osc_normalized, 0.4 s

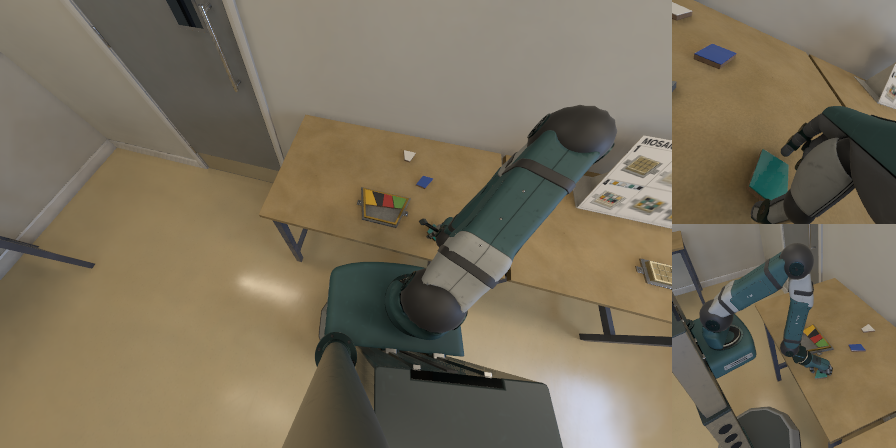R 375 -188 26, 14 11 -98, 67 -74 1, 40, tips 15 9 125, 15 84 126, 6 44 74. Base. Head 5 66. Camera -1 178 849, 41 4 -91, 9 -100 0

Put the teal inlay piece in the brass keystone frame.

[0.002, -0.001, -0.044, 0.000, 0.000, 0.000, 0.33, 0.006, 0.020, 0.000, 0.000, -0.033, 0.000, 0.000, 0.000, 0.000, 0.000, 0.000, 0.000, 0.000, 0.000]
